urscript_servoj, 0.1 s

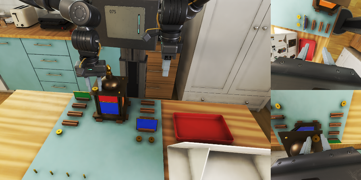R joints 113 4 -109 93 -72 22 161, 515 -42 192, 0 0 -100, 29 -96 0, 32. L joints 133 32 -117 117 -72 31 87, 459 239 284, 0 0 -100, -100 -9 0, 46. Torso joints 781. Base. Camera 1005 224 610, -77 -14 -63, -19 98 1
servoj([1.9783, 0.0728, -1.9040, 1.6186, -1.2546, 0.3905, 2.8186]) # right
rq_move(180) # right
servoj([2.3287, 0.5667, -2.0475, 2.0486, -1.2508, 0.5386, 1.5099]) # left
rq_move(149) # left
set_torso([0.781])
set_base([0.000, 0.000, 0.0000])

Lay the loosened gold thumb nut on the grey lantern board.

servoj([1.9778, 0.0722, -1.9025, 1.6184, -1.2558, 0.3902, 2.8222]) # right
servoj([2.3293, 0.5673, -2.0472, 2.0496, -1.2509, 0.5390, 1.5103]) # left
set_base([0.000, 0.000, 0.0004])
